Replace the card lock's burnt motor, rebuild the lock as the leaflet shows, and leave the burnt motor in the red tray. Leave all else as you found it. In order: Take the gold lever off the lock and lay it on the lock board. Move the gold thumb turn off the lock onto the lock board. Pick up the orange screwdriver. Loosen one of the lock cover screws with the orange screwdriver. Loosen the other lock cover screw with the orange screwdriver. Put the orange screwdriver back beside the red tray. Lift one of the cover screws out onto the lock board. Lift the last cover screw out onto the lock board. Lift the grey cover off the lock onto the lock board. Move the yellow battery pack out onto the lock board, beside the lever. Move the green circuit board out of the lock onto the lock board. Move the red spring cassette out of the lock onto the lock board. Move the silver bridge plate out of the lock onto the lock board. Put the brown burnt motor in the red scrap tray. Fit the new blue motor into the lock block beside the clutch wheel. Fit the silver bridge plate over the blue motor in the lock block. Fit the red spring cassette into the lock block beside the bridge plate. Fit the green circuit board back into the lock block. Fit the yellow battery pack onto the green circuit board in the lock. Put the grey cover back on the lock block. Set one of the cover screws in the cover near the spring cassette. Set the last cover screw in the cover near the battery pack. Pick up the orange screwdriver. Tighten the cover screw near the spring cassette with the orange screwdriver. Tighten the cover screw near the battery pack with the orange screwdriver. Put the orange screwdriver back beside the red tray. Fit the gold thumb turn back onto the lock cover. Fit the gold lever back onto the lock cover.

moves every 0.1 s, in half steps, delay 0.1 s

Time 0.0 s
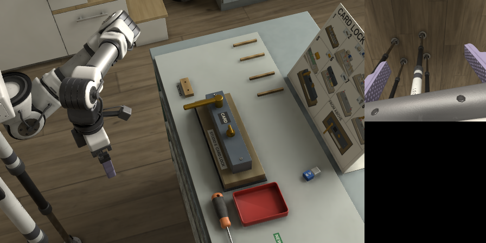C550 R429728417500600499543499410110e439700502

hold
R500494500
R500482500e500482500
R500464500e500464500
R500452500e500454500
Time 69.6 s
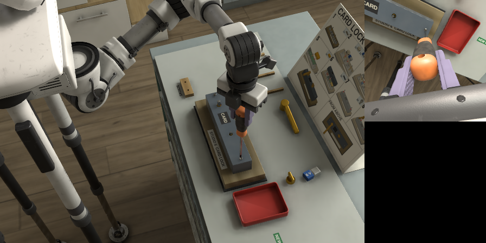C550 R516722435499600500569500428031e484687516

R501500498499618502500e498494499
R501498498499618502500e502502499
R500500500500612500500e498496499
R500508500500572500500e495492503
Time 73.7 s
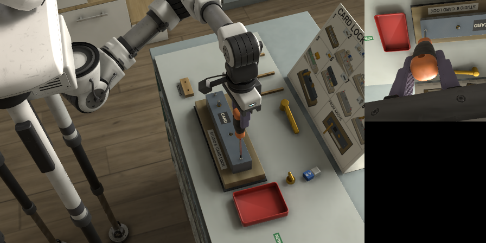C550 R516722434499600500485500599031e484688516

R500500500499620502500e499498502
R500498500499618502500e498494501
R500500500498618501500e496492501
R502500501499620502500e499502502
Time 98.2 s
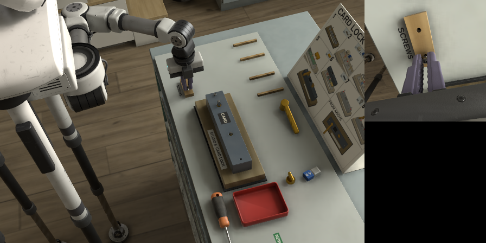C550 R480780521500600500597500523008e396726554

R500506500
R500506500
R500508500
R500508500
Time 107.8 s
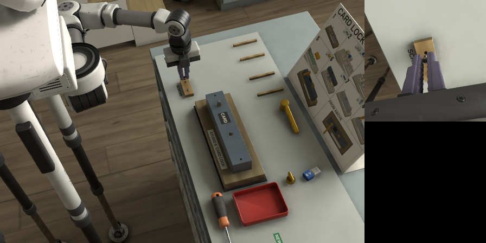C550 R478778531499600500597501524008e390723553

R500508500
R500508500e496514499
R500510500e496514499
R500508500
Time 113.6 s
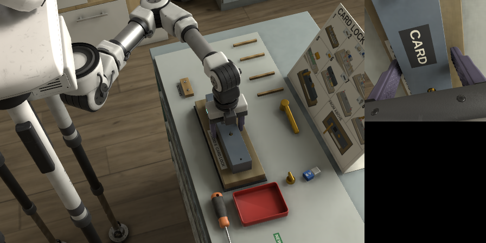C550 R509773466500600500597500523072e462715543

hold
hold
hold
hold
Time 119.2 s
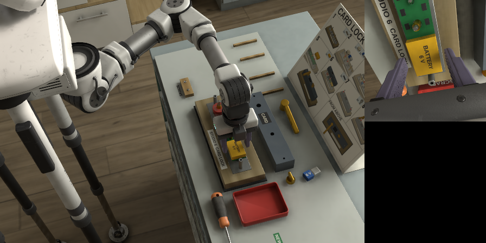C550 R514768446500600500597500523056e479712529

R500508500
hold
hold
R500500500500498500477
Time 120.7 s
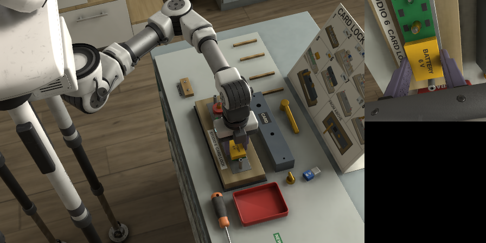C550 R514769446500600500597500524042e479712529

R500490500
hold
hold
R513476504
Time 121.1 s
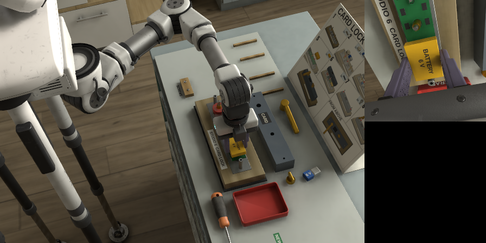C550 R514767446500600500597500524042e479711529

R533458507
R567472514
R596498521
R611510525
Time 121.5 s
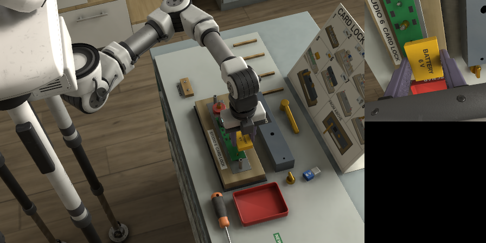C550 R524762448500600500597500524042e481709527

R613510526
R613510526
R613512526
R613516526
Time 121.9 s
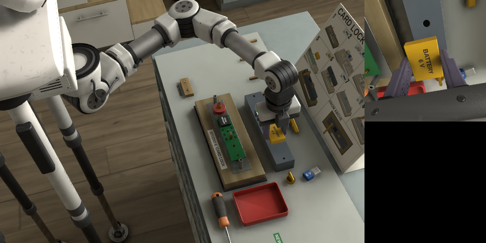C550 R545763453499600499597501524042e486710521

R606524523
R572554516
R533582507
R510582501
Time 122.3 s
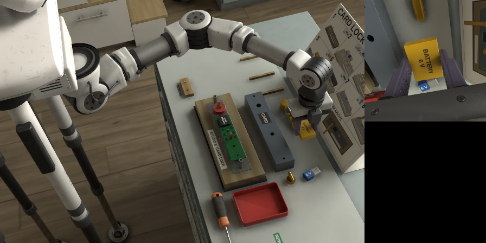C550 R566772458499600499597501524042e493716511

R500564500
R498542499
R500526500
R500514500
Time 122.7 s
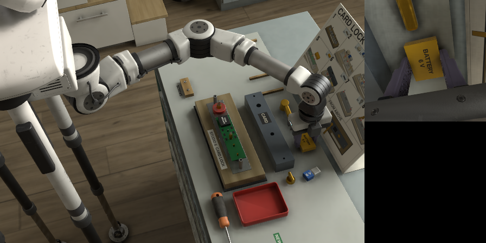C550 R567784458500600499597500524042e493721510

hold
hold
R498502499502502501515
hold
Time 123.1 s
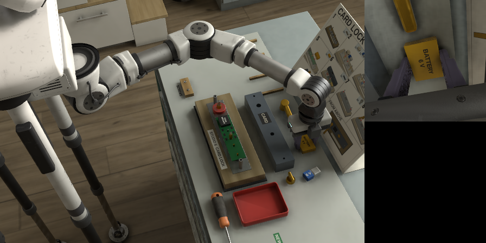C550 R567785458500600500597500523042e493721510

R500500500500500500500
hold
hold
hold
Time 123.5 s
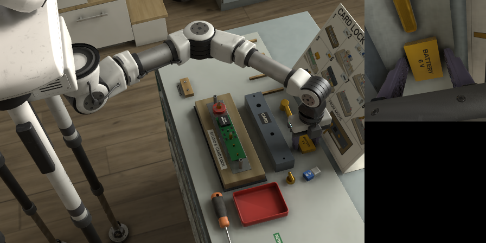C550 R567785458500600500597500524057e493721510

hold
hold
R500470500
R496442499
R477428500e491472518
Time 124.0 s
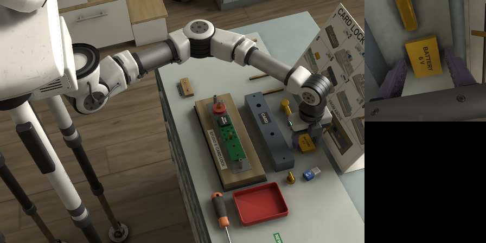C550 R567779458500600500597500523057e493718511

R454432500
R429448501
R411466500
R401474499
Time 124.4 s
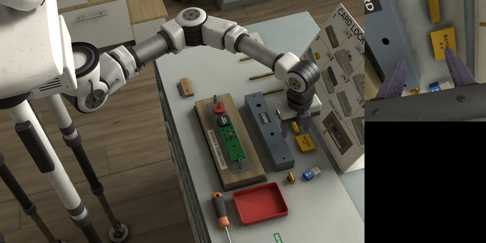C550 R555768458501600500597499523057e489714517

R400476501
R400476501
R399476499
R399480499
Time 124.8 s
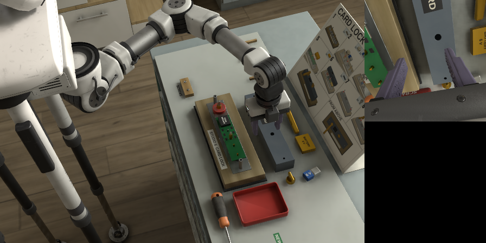C550 R531763458501600500597499523057e477709530

R402482500
R415488501
R432492500
R461496499
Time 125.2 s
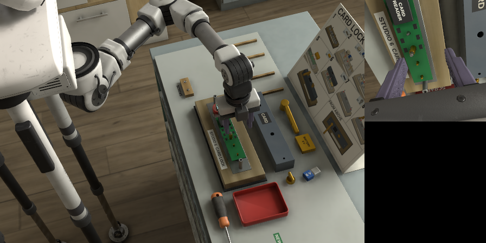C550 R513760458501600500597499523057e470707537

R485500500
hold
hold
R499522498
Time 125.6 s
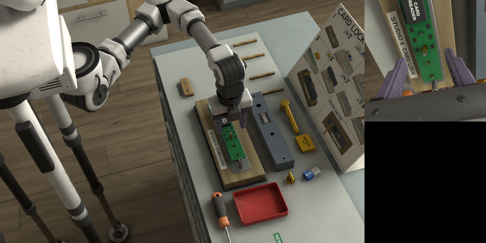C550 R512760458500600500597500523057e469707537

R499542498e501528502
R499550498
R498546499
R498534499
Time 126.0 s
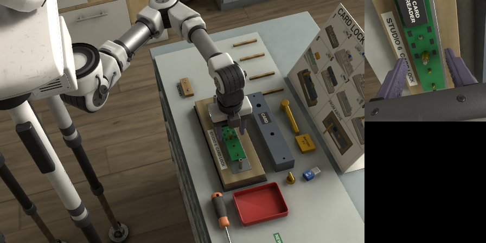C550 R511769457500600500597500523057e470713537

R500520500
R500510500
hold
hold
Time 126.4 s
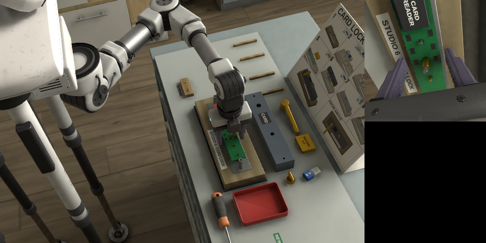C550 R511772457500600500597500523057e469714538

R500498500500500500476
R500500500
hold
hold
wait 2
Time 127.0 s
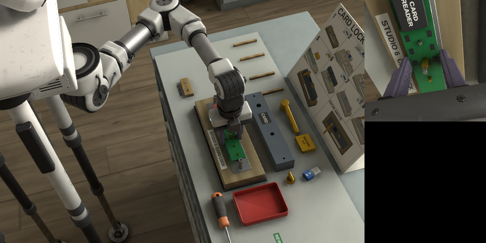C550 R511772458500600500597500523042e469714538

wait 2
R500484500
R500468500
R500456500
R502452501
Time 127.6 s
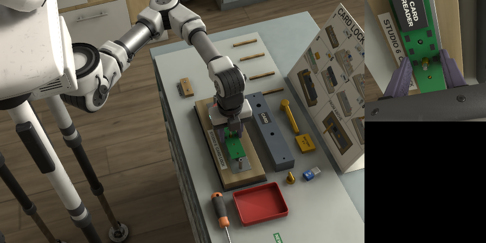C550 R511768457500600500597500523042e469711537

R505446505
R510442517
R526466549
R541496578
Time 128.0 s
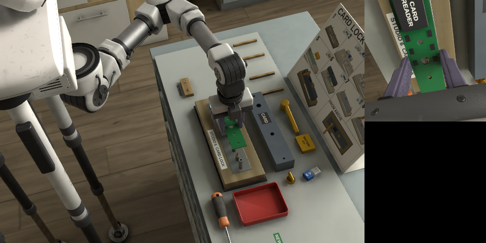C550 R513756460500600500597500523042e467706539

R548516595
R550520597e464522525
R548520595e469522520
R548518595e475516516
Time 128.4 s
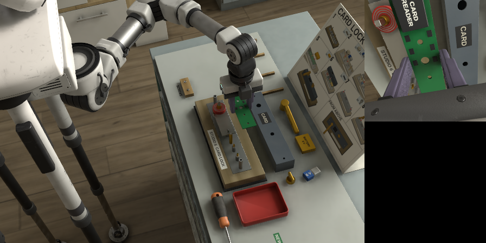C550 R523759480500600500597500523042e459711544

R548520595502500501500
R550520595
R548518595
R548518595
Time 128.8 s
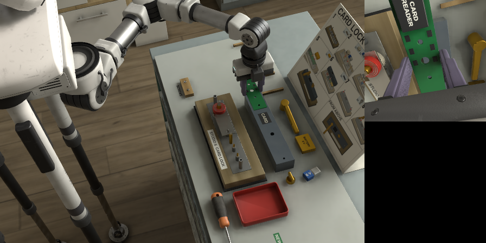C550 R533763500499600500597501523042e456713546

R548522595
R546528588
R533550561
R517572530
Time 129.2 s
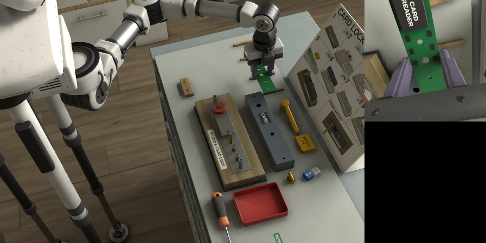C550 R542768518499600500597501523042e457715546

R506570508
R502554501
R499536498
R499524498
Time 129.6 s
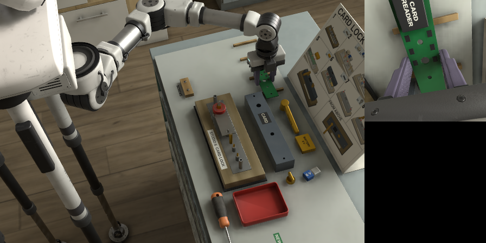C550 R544782522500600500597500523042e457722545

R500512500
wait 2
R500502500500500500515
hold
R500500500
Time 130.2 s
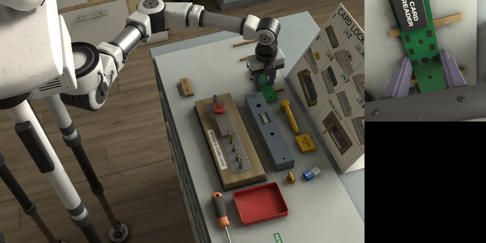C550 R544784521500600500597500523042e457722545

hold
hold
hold
hold
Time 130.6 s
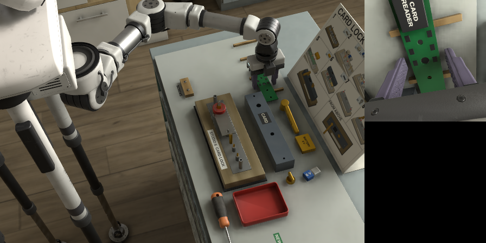C550 R544784522500600500597500523057e457722545

hold
R499466498e502488501
R493434494e497474503
R472426475
R445440451
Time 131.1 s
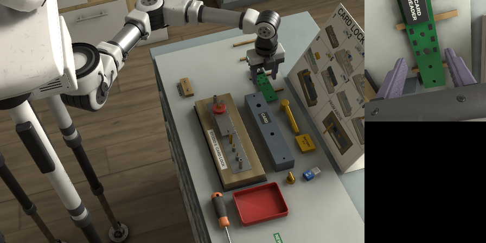C550 R542773519500600500597500523057e455718546

R429452436
R422458430498500501497
R418462429
R418464429
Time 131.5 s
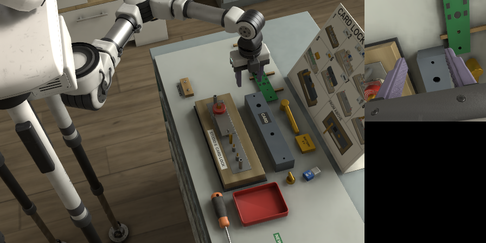C550 R526764505500600500597500523057e447713550

R419468427
R421472428
R428482438e489498503
R440492448e493502502
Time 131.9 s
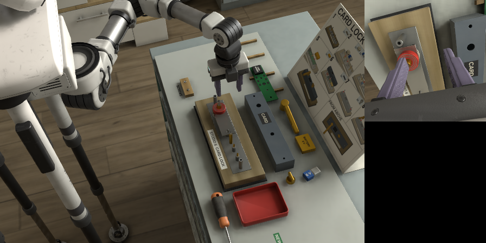C550 R509758491500600501597500523054e443710551

R465500469
R489500489
hold
hold
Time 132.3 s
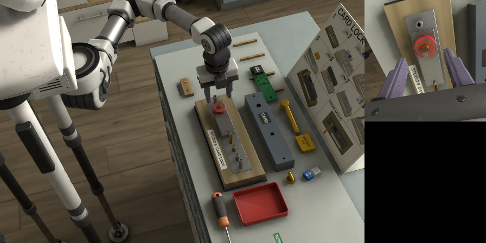C550 R505758487500600500597500523054e443710551

R500522500
R500544500
R500552500
R500546500
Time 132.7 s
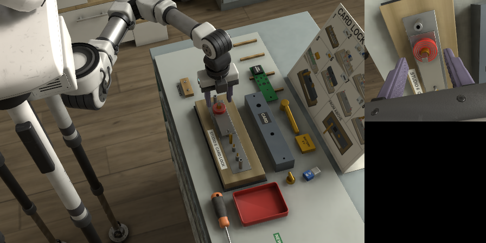C550 R505765487499600500597501523054e443714552

R498534499
R498520501
R500510500
hold
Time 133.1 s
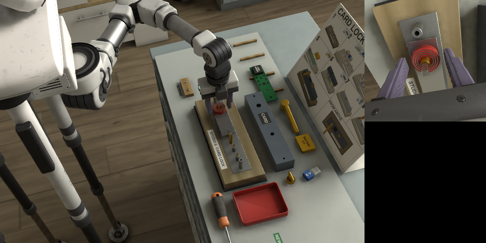C550 R505771487499600500597501523054e442716552

hold
R500498500500500500476
hold
R500500500
R500502500
